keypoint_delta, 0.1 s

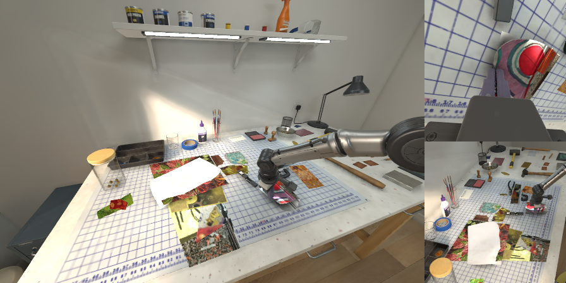R 253 505 420, 30 94 18, 75 -35 57, 1. Camera 530, 0 49 87, 100 0 0

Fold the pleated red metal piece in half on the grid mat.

R499502500498502496505499502
